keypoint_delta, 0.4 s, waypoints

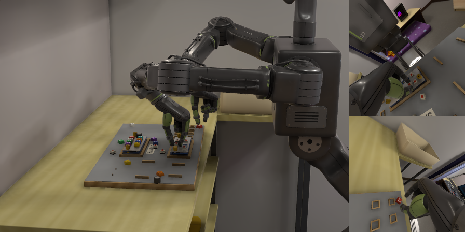R 94 530 1953, 0 100 0, 67 0 74, 11, tips 15 28 124, 15 65 125, 7 43 74, -10 40 66, -22 39 60. L 5 528 1687, 0 100 2, -98 -1 17, 2, tips 16 -35 125, 16 -57 126, 6 -45 65, -10 -42 57, -22 -41 52. Base. Camera 581, 0 26 97, 100 0 0

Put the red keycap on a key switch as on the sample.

R494518506497500497503500503t500501500i500500500m500500499r500500500l500500500 L500502504504500499496500501t501491497i502509497m500501500r500500500l500500500 B500499500
